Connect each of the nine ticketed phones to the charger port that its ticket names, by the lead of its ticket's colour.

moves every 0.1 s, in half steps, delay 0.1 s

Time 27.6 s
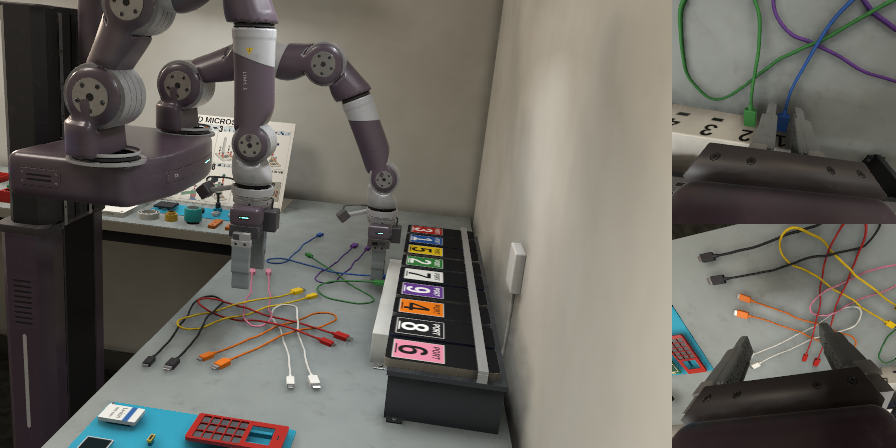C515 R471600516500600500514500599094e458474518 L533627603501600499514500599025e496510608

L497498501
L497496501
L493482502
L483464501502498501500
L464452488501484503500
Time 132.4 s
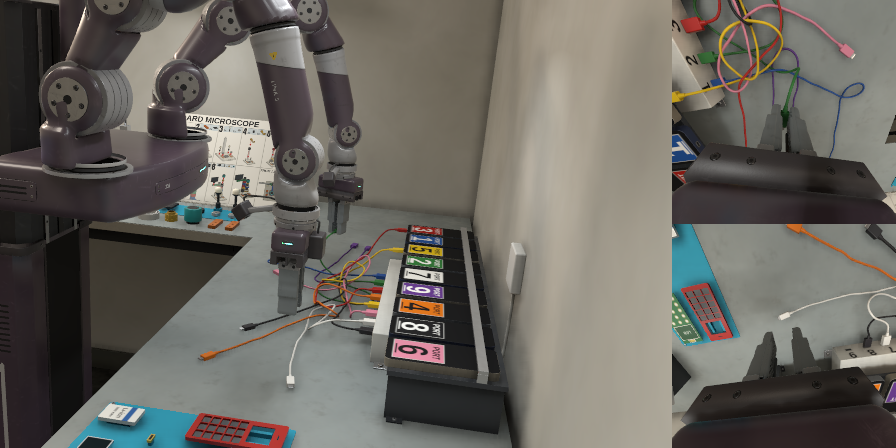C515 R491599483500600500516500599025e464478487 L512606612500600501423499564012e484485604

L555498394498598499500
L555498394498598499500
L555498394498598499500
L554502404499586497500
L552512427499566497500
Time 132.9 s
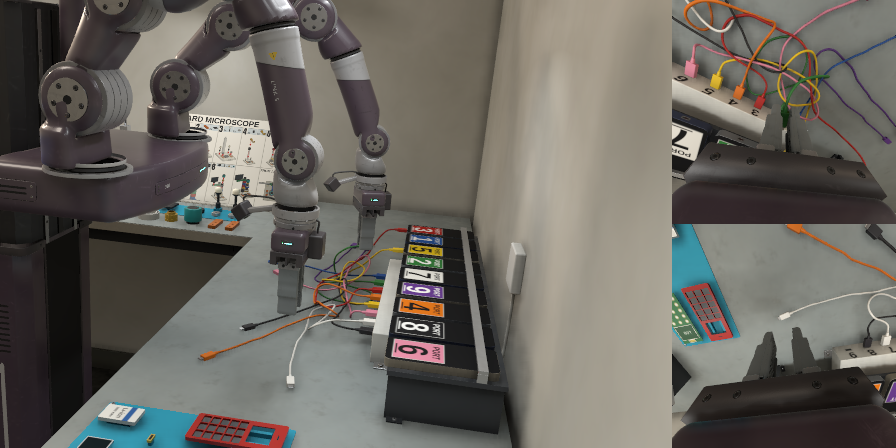C515 R491599483500600500516500599025e464478487 L527606586500600501497499600012e489490587

L546516452499542497500
L538516475
L527510490
hold
hold
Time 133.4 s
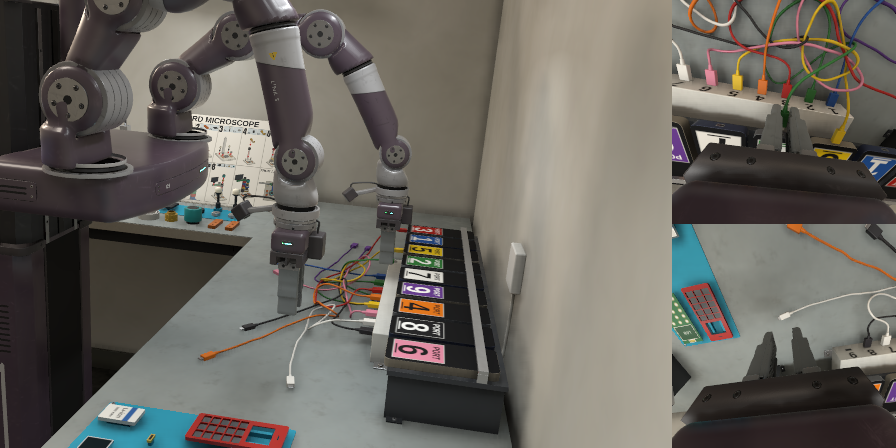C515 R491599483500600500516500599025e464478487 L535610580501600500515500599012e493496583

hold
hold
hold
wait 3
L503498499
L506498500
